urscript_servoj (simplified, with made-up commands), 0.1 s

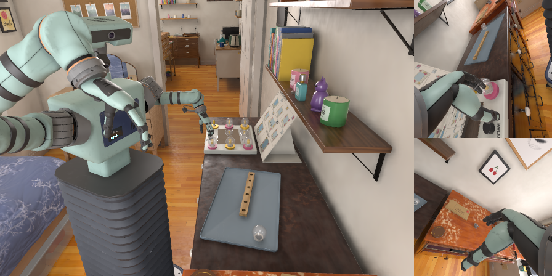R joints 98 89 -48 100 132 -116 75, 451 -330 494, 0 0 -100, 100 0 0, 81, tips 13 -10 103, 18 89 104, 3 90 105. L joints -53 41 49 118 118 -79 -31, 139 515 91, 0 0 -100, -92 39 0, 53, tips 13 -5 105, 18 -72 105, 4 -69 105. Torso joints 299. Base. Camera 810 -661 713, -44 79 -43, 88 48 -2
right: servoj([1.7039, 1.5480, -0.8460, 1.7404, 2.2985, -2.0241, 1.3120])
right: rq_move(0)
right: set_thumb([0.013, -0.010, 0.103])
right: set_index([0.018, 0.089, 0.104])
right: set_middle([0.003, 0.090, 0.105])
left: servoj([-0.9276, 0.7080, 0.8527, 2.0681, 2.0611, -1.3768, -0.5359])
left: rq_move(88)
left: set_thumb([0.013, -0.005, 0.105])
left: set_index([0.018, -0.072, 0.105])
left: set_middle([0.004, -0.069, 0.105])
set_torso([0.299])
set_base([0.000, 0.000, 0.0000])

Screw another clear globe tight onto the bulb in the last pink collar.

right: servoj([1.7036, 1.5474, -0.8461, 1.7392, 2.2977, -2.0241, 1.3110])
left: servoj([-0.9037, 0.7347, 0.8433, 2.0432, 2.0084, -1.3406, -0.4684])
left: rq_move(81)
left: set_index([0.017, -0.074, 0.106])
left: set_middle([0.004, -0.073, 0.105])
set_base([0.000, 0.000, -0.0003])
